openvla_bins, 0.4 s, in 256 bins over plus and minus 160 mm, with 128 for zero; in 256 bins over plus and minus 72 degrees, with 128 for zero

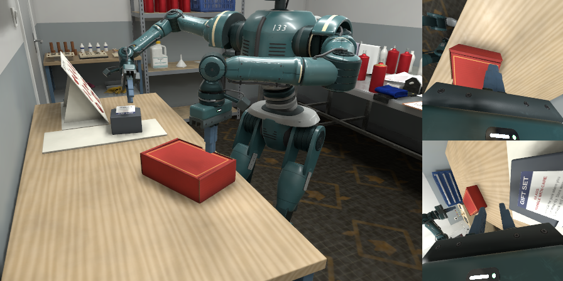R -316 -171 1292, 20 88 -43, -29 47 83, 30. L -2 18 852, -3 92 40, -65 29 -70, 0. Base. Camera 517, 1 -92 -40

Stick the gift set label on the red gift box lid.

94 107 211 115 139 120 69 128 128 128 128 128 128 0 128 128 128
